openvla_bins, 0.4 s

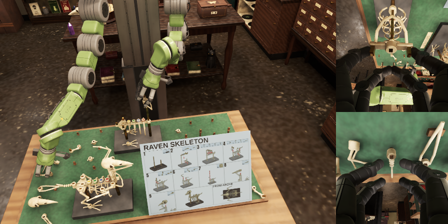R -550 258 1095, -39 71 59, 13 68 -72, 25, tips 18 -20 147, 18 20 147, -18 20 147, -18 -20 147. L -117 -60 1074, -43 70 58, 14 68 -72, 60, tips 18 35 147, 18 -40 147, -18 -5 145, -18 5 146. Base. Camera 979, -4 -73 -69

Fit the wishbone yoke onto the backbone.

128 128 128 128 130 129 50 128 128 128 128 128 128 128 128 128 128 128 128 132 135 133 128 128 128 91 128 128 128 128 128 128 128 128 128 128 128 128 128 128 128
